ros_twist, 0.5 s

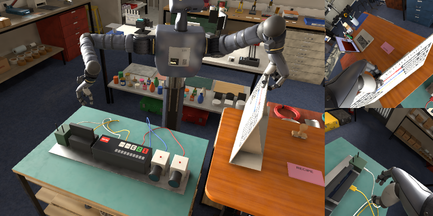R 348 -506 229, 15 21 -97, -28 -93 -25, 36, tips 15 21 125, 24 72 125, 6 72 125, -10 40 66, -22 39 60. L 598 313 536, -15 -27 -95, -45 -84 31, 0, tips 16 -43 123, 24 -56 124, 7 -55 125, -10 -40 59, -21 -40 53. Base. Camera 1355 -85 979, -80 0 -60, -3 100 4

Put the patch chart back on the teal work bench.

right_twist: {linear: {x: 0.000, y: 0.000, z: 0.000}, angular: {x: 0.00, y: 0.00, z: 0.00}}
right_gripper: {position: 0.036}
right_thumb: {thumb_x: 0.000, thumb_y: 0.000, thumb_z: 0.000}
right_index: {index_x: 0.000, index_y: 0.000, index_z: 0.000}
right_middle: {middle_x: 0.000, middle_y: 0.000, middle_z: 0.000}
right_ring: {ring_x: 0.000, ring_y: 0.000, ring_z: 0.000}
right_little: {little_x: 0.000, little_y: 0.000, little_z: 0.000}
left_twist: {linear: {x: -0.050, y: -0.209, z: 0.011}, angular: {x: -0.01, y: 0.00, z: -0.39}}
left_gripper: {position: 0.000}
left_thumb: {thumb_x: 0.000, thumb_y: 0.000, thumb_z: 0.000}
left_index: {index_x: 0.000, index_y: 0.000, index_z: 0.000}
left_middle: {middle_x: 0.000, middle_y: 0.000, middle_z: 0.000}
left_ring: {ring_x: -0.001, ring_y: -0.002, ring_z: -0.002}
left_little: {little_x: -0.001, little_y: -0.002, little_z: -0.002}
cmd_vel: {linear: {x: 0.000, y: 0.000}, angular: {z: 0.000}}
